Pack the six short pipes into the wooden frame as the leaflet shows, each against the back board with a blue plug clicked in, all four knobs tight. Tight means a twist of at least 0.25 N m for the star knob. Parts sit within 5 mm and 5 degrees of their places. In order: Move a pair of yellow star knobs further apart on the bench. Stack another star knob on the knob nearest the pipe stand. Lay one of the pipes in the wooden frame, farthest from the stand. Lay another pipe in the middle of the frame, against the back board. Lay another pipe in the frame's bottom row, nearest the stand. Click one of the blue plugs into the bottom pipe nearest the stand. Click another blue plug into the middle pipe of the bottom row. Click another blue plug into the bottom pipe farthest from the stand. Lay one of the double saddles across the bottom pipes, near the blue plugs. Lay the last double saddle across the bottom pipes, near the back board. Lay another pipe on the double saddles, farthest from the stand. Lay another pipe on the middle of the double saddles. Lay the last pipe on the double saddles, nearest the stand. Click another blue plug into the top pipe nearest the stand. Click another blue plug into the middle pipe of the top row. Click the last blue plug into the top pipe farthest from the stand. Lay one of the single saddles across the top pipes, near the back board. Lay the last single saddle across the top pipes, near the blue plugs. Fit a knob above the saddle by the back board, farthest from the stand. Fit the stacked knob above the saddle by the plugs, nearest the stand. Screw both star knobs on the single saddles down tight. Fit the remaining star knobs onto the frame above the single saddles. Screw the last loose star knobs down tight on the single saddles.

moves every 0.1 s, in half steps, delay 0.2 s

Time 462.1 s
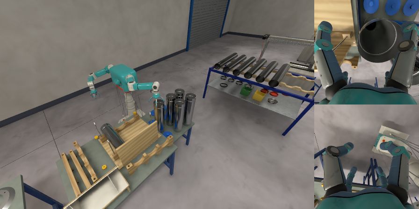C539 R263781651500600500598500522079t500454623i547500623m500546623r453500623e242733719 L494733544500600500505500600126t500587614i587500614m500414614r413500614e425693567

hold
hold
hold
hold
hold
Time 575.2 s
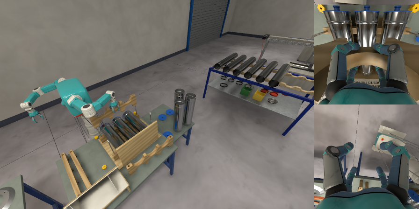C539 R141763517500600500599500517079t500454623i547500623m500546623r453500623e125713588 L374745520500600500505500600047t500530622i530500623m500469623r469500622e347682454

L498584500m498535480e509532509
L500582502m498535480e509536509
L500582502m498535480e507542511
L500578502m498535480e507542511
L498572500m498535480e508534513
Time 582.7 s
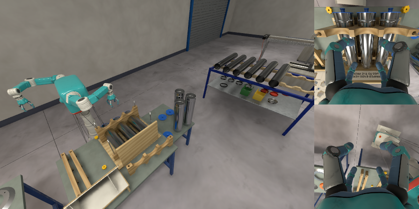C539 R141720517500600500599500517079t500454623i547500623m500546623r453500623e124679587 L374718520500600500506500600075t500544623i544500623m500456623r455500623e345663454

B500500524
B500500542
R504496500 L502498504 B500501555
B500502562
B500503565
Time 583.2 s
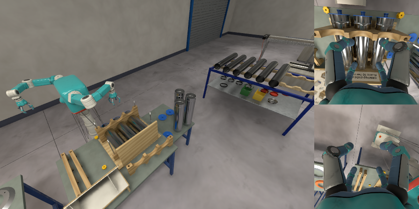C539 R146720506500600500596500527079t500454623i547500623m500546623r453500623e122679573 L377718535500600500495500600075t500544623i544500623m500456623r455500623e355663465

B501504562
B501505553
B500507539
B500507522
B499508509
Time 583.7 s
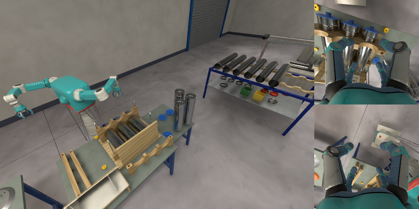C539 R159720487500600500589500546079t500454623i547500623m500546623r453500623e121679548 L379718561500600500475500597075t500544623i544500623m500456623r455500623e371663489

R498498502 L500498498 B496509501
B493509499
B491509500
B488508502
B484508504
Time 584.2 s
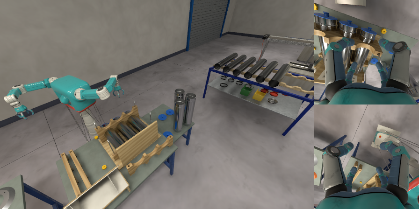C539 R160720491500600500589500545079t500454623i547500623m500546623r453500623e122679551 L381718563500600500476500597075t500544623i544500623m500456623r455500623e373663491

B480507506
B477506510
B474505512
B471504512
B467504511
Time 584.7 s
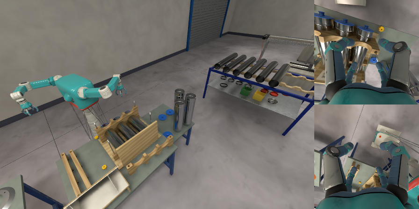C539 R165720503500600500591500542079t500454623i547500623m500546623r453500623e130679566 L388718568500600500479500598075t500544623i544500623m500456623r455500623e377663497

B463503509
B460502508
B458502506
B455502503
B451501501
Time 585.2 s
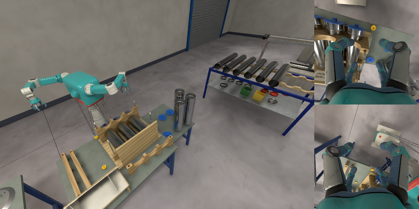C539 R176720522500600500591500541079t500454623i547500623m500546623r453500623e142679585 L400718583500600500480500598075t500544623i544500623m500456623r455500623e389663512

B448500500
L505500505 B446500498
B443500495
B441499493
B439499491
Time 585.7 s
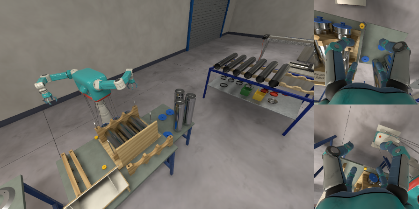C539 R192720548500600500592500538079t500454623i547500623m500546623r453500623e160679612 L418718603500600500483500599075t500544623i544500623m500456623r455500623e405663532

B437499488
B435498487
B433498485
B431499481
B430499480
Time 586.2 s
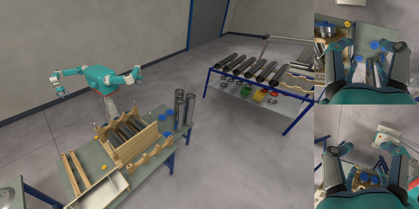C539 R213720578500600500594500535079t500454623i547500623m500546623r453500623e183679643 L440718626500600500486500599075t500544623i544500623m500456623r455500623e425663556

B429498481
R500498502 B428498479
B427499477
B426499475
B426499475
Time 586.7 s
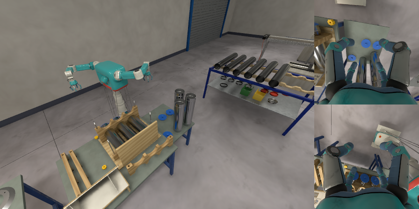C539 R239720616500600500595500530079t500454623i547500623m500546623r453500623e209679679 L469718652500600500491500600075t500544623i544500623m500456623r455500623e447663580

B426500473
L500498500 B425501471
B425501471
B426501471
B426502470
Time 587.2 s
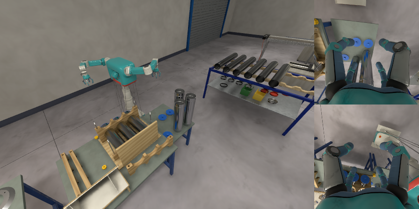C539 R266720651500600500597500526079t500454623i547500623m500546623r453500623e239679715 L497718675500600500496500600075t500544623i544500623m500456623r455500623e471663604

B426502471
B427502473
B428503472
B428503473
B430503476
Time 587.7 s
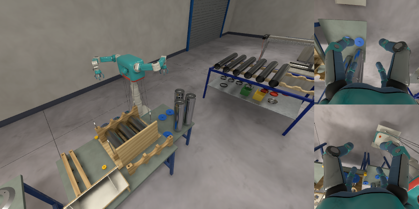C539 R293720685500600500598500519079t500454623i547500623m500546623r453500623e270679751 L525718694500600500503500600075t500544623i544500623m500456623r455500623e495663625

B432503477
B433503478
B434503479
B436503481
B438502483
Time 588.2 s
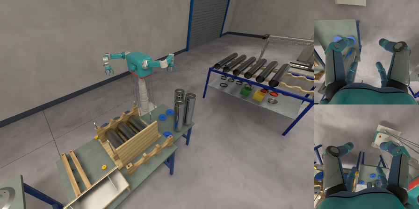C539 R317720712500600500599500514079t500454623i547500623m500546623r453500623e302679782 L549718709500600500508500600075t500544623i544500623m500456623r455500623e518663643

R500498498 B440502483
B443502483
B445502485
B448502486
B451502487
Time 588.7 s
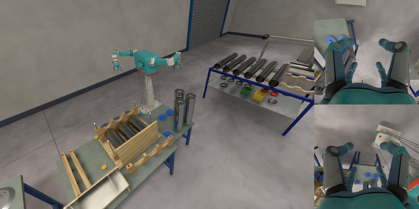C539 R342720736500600500600500509079t500454623i547500623m500546623r453500623e330679807 L574718722500600500513500599075t500544623i544500623m500456623r455500623e539663658

B453501489
B456501490
B459501489
L502498502 B462501490
B465500491
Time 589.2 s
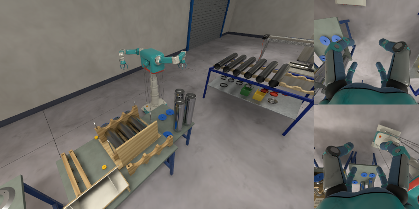C539 R364720756500600500600500505079t500454623i547500623m500546623r453500623e352679825 L595718732500600500517500599075t500544623i544500623m500456623r455500623e556663669

B468500492
B471500491
B475500492
B479500492
B482499493
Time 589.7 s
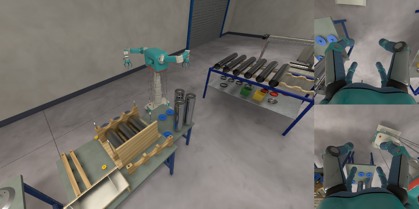C539 R377720766500600500600500503079t500454623i547500623m500546623r453500623e368679837 L608718738500600500519500598075t500544623i544500623m500456623r455500623e569663676

B486499494
B489499494
B493499495
B497499496
B497499493
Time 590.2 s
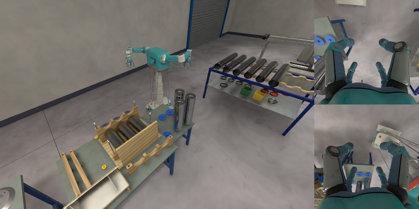C539 R382720771500600500600500502079t500454623i547500623m500546623r453500623e375679842 L612718740500600500520500598075t500544623i544500623m500456623r455500623e574663679

B495499482
R504496503 L504500501 B491499467
B487498452
R502496504 L502500500 B484498439
L498498498 B481497427
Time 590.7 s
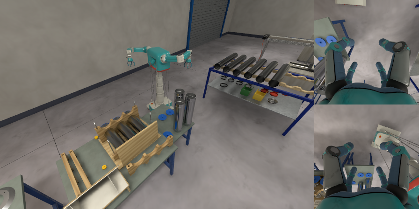C539 R384720781500600500600500495079t500454623i547500623m500546623r453500623e382679852 L612718733500600500527500596075t500544623i544500623m500456623r455500623e568663675

R500498502 B480497418
R502498502 B481496414
B482495417
B485494425
B490493436
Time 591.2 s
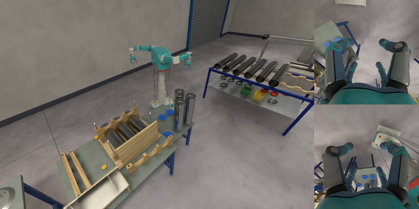C539 R393720808500600500597500474079t500454623i547500623m500546623r453500623e406679879 L605718713500600500547500588075t500544623i544500623m500456623r455500623e550663665

B495492454
R498500498 B497492472
L500498502 B492492475
R504496498 B482492463
L512500501 B473494440
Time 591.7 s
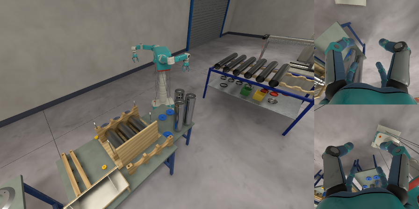C539 R399721822501600500593499463079t500454623i547500623m500546623r453500623e420680890 L599718704501600500557499582075t500544623i544500623m500456623r455500623e540663662

B465495420
R500498502 L498498500 B461495411
B461496408
B464496411
B469495420
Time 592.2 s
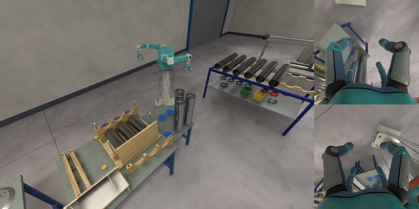C539 R423720842500600500585500448079t500454623i547500623m500546623r453500623e455679906 L599718691500600500570500571075t500544623i544500623m500456623r455500623e534663660

B478494434
B488494452
B494494472
R496500497 L498498500 B492495484
L506500497 B487495486
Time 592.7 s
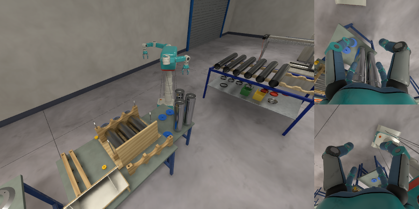C539 R439721858500600500576500435079t500454623i547500623m500546623r453500623e481679916 L591718682501600500580500560075t500544623i544500623m500456623r455500623e522663661

R510492497 B483495482
B479496475
B473496467
R500498500 B468497459
L506500497 B464498451
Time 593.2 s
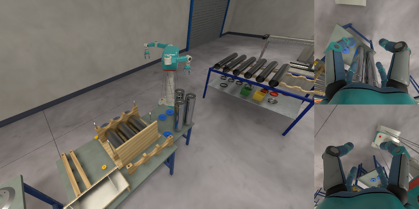C539 R450721857500600500575500434079t500454623i547500623m500546623r453500623e491679914 L600718679501600500581499559075t500544623i544500623m500456623r455500623e530663660

R508496501 B460498448
B455498445
B450499441
B446500438
B443500437
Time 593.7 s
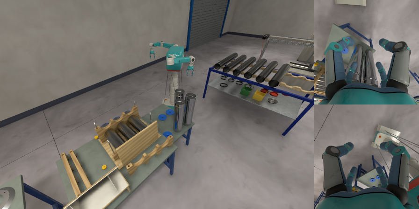C539 R480721861500600500568500426079t500454623i547500623m500546623r453500623e524680913 L609718668501600500587500550075t500544623i544500623m500456623r455500623e537663656

B440500437
B437500435
B434501434
B431501433
B429501433
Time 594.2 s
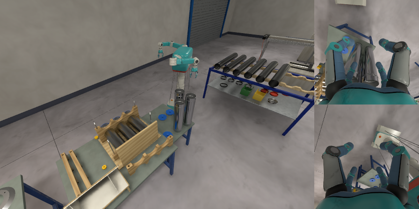C539 R517720862500600500557500418079t500454623i547500623m500546623r453500623e573680907 L619718652500600500593500537075t500544623i544500623m500456623r455500623e546663651

B428502431
B427502430
B426502432
B426502432
B426502432
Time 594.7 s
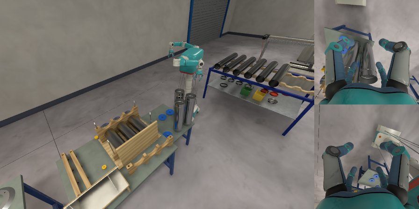C539 R566720855500600500541500409079t500454623i547500623m500546623r453500623e629680889 L628718631500600500598500520075t500544623i544500623m500456623r455500623e557663642

B425503431
B425503432
B427503435
B428503435
B429503435
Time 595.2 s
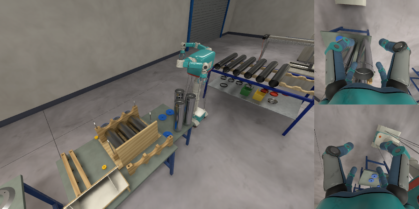C539 R615720838500600500524500403079t500454623i547500623m500546623r453500623e682680861 L635718607500600500600500502075t500544623i544500623m500456623r455500623e566663631

B431504438
B433504440
B436503442
B439503444
B441504446
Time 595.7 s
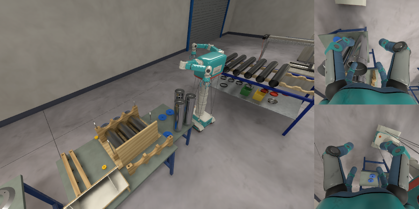C539 R656720816500600500507500400079t500454623i547500623m500546623r453500623e727679827 L636718584500600500599500485075t500544623i544500623m500456623r455500623e573663620

B444504449
B448503453
B451503456
B455503459
B459503463
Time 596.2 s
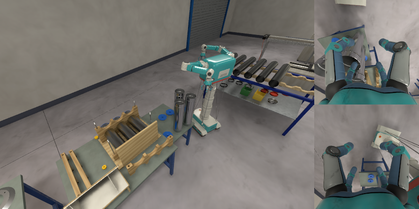C539 R687720793500600500492500400079t500454623i547500623m500546623r453500623e759679793 L634718567500600500596500470075t500544623i544500623m500456623r455500623e576663612

B464502467
R498498500 L500498500 B469502471
B473502474
R498498502 B477502479
B483502484
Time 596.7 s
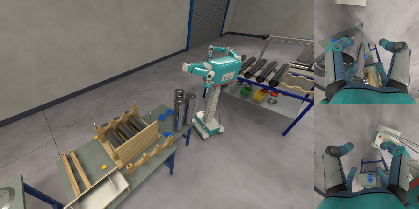C539 R705720777500600500483500401079t500454623i547500623m500546623r453500623e777679770 L631718557500600500592500461075t500544623i544500623m500456623r455500623e578663606

R498498500 B488501488
L500496502 B493501493
B497501496
B496501496
B492501494
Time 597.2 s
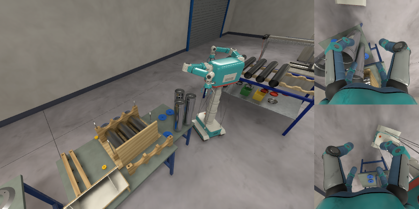C539 R711720771500600500479500402079t500454623i547500623m500546623r453500623e782679762 L629718554500600500591500458075t500544623i544500623m500456623r455500623e578663605

L503500494 B488501492
B483501489
B478500485
B473500481
B468500476
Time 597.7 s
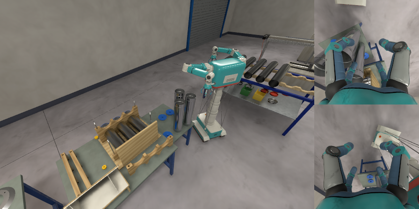C539 R716720764500600500476500403079t500454623i547500623m500546623r453500623e787679752 L628718549500600499590500455075t500544623i544500623m500456623r455500623e579663601

R503496496 L500500496 B463500472
B459499468
B455499464
B451499457
L500498498 B447499452
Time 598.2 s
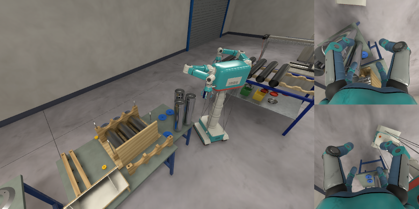C539 R730720742500600500469500405079t500454623i547500623m500546623r453500623e800679725 L624718535500600499586500449075t500544623i544500623m500456623r455500623e580663592

B444500448
B441500443
B438501440
B435501436
R501496496 B433502434
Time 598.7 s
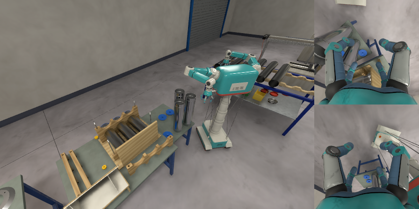C539 R750720704500600500456500410079t500454623i547500623m500546623r453500623e815679683 L616718514500600499578500437075t500544623i544500623m500456623r455500623e580663578

B431502430
B429503430
B427504429
B426504430
B426504431
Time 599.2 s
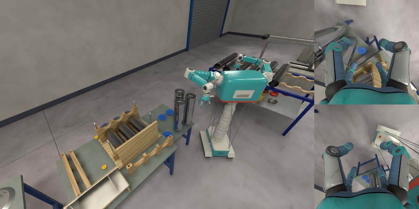C539 R768720659500600500441500420079t500454623i547500623m500546623r453500623e828679627 L602718496500600500565500424075t500544623i544500623m500456623r455500623e578663565

L500498502 B425504430
B424505431
B425504433
B426504435
B427504435
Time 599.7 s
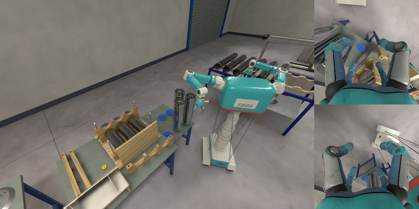C539 R777720608500600500427500432079t500454623i547500623m500546623r453500623e830679566 L584718479500600500550500413075t500544623i544500623m500456623r455500623e573663552

B429505437
B431504440
B434504443
R498498502 L500498500 B437504444
B439504446
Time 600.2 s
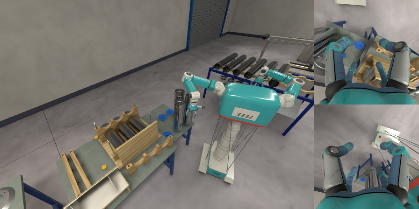C539 R778720561500600500416500446079t500454623i547500623m500546623r453500623e822679509 L565718468500600500534500406075t500544623i544500623m500456623r455500623e567663541

B442504450
B446503454
L500498500 B450503457
B454503459
B458503463
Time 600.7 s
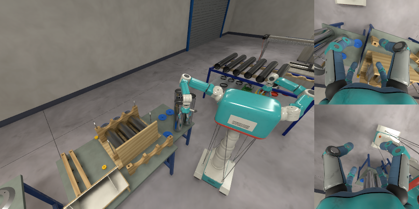C539 R773720526500600500409500458079t500454623i547500623m500546623r453500623e809679464 L550718461500600500521500402075t500544623i544500623m500456623r455500623e561663533

B462503467
B466502471
B471502475
R500500502 L500498500 B476502478
B480502483
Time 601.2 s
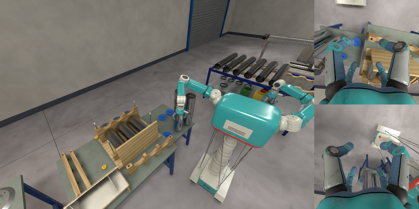C539 R767720499500600500405500468079t500454623i547500623m500546623r453500623e796679435 L538718458500600500511500401075t500544623i544500623m500456623r455500623e557663529

L500498500 B485502488
L500498498 B491501492
R500498502
hold
hold
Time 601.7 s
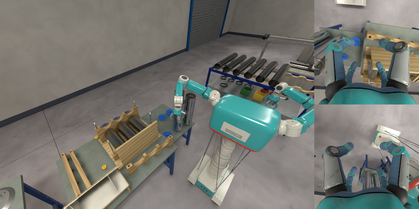C539 R765720492500600500404500470079t500454623i547500623m500546623r453500623e791679426 L535718458500600500508500400075t500544623i544500623m500456623r455500623e555663528

hold
hold
B499500501
B495500503
B489500508
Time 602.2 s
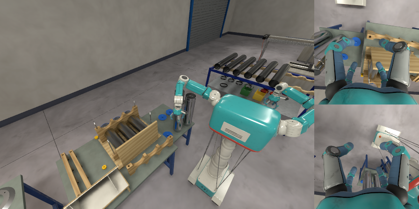C539 R765720492500600500404500471079t500454623i547500623m500546623r453500623e791679426 L535718458500600500508500400075t500544623i544500623m500456623r455500623e555663528

B482500515
B476499522
B469500528
L498500496 B463500531
R498498498 B457500537
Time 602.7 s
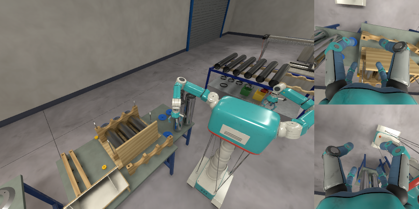C539 R755720488500600500406500466079t500454623i547500623m500546623r453500623e784679422 L527718444500600500512500401075t500544623i544500623m500456623r455500623e544663514

L498498496 B451500542
R498496498 L498498496 B447500547
B443500552
B438500557
B435500562
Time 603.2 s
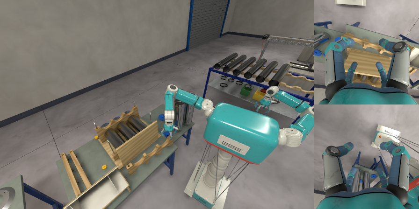C539 R728720475500600500411500455079t500454623i547500623m500546623r453500623e767679415 L507718402500600500524500403075t500544623i544500623m500456623r455500623e518663478

B433499567
L500498498 B431498571
R498498500 B430498572
L500498498 B429498572
B429497573
